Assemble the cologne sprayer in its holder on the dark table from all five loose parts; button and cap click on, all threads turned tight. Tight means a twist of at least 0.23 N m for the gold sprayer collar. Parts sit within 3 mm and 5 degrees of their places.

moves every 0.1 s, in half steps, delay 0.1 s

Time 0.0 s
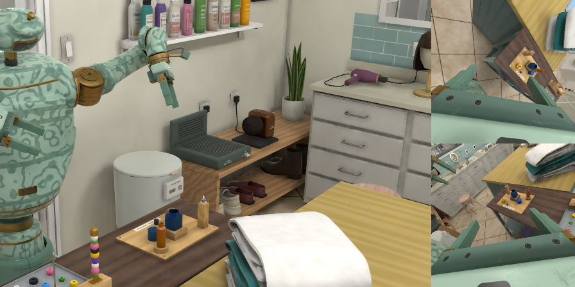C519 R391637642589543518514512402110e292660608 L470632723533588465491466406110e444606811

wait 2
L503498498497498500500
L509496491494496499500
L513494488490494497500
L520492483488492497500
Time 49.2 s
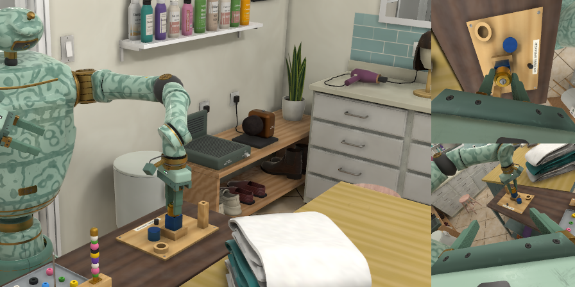C519 R391637641589543518514512402110e292659608 L476683642499600500456499590035e468616713

L503500500500566500500
L502500499500526500500
hold
hold
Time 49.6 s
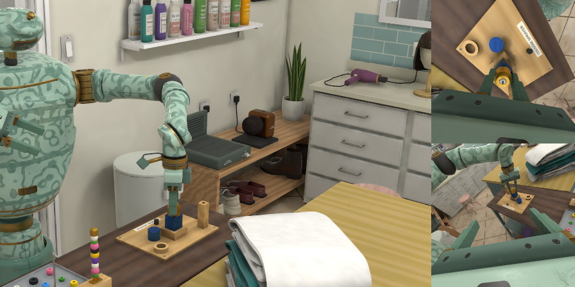C519 R390637642589543518514512402110e291659608 L476683643499600500501500600034e468616713

L500500500
hold
hold
L500500500500504500514
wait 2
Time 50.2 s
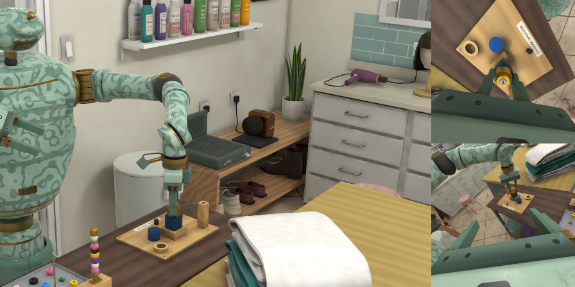C519 R390637642589543518514512402110e291659608 L476683643499600500502500600047e468615713

hold
L498498501500502500500
hold
hold
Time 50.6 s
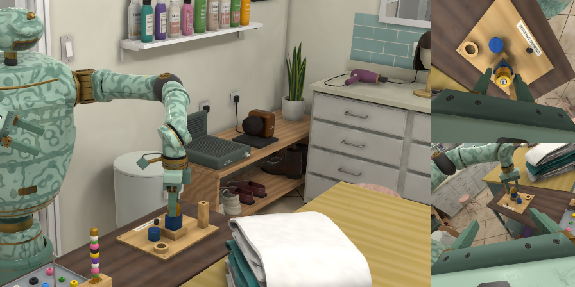C519 R390637641589543518514512402110e291659608 L476683643499600500503500600048e468616713

L500482500499494498500
L498464501496484498497
L495456506489458495500
L489458513484430492497e519488543
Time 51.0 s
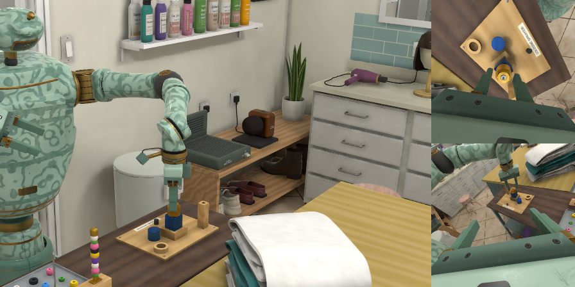C519 R391637641589543518514512402110e292659608 L475678643500600498494502600045e468614714

L485468521480416492500
L478484528476414495497
L471496536473414497500
L468504541471414501497
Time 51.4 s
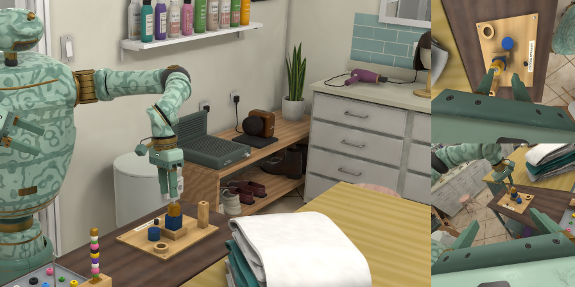C519 R391637641589543518514512402110e292660608 L472673648511598486438518576039e472612726

L468516538469414505500
L472528533467416509496
L479536525465418513500
L486540518462418515500
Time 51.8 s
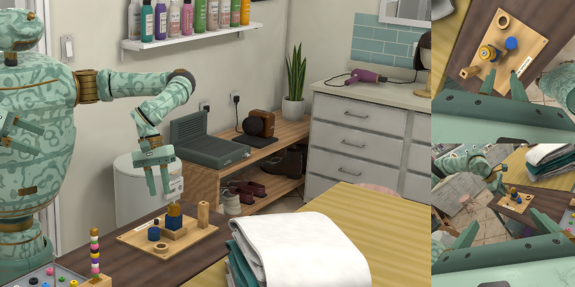C519 R390637641589543518514512402110e292660608 L466676655520595474407526526032e476618738

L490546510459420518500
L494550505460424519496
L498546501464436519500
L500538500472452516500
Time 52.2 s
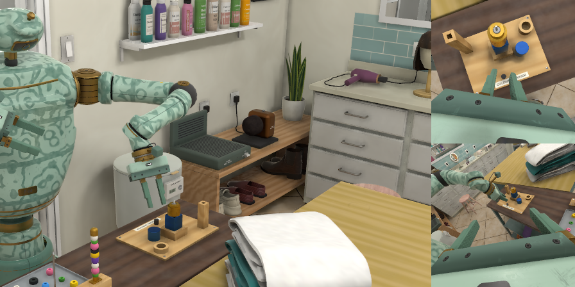C519 R391637641589543518514512402110e292660608 L464687657528587460410509457028e477629745

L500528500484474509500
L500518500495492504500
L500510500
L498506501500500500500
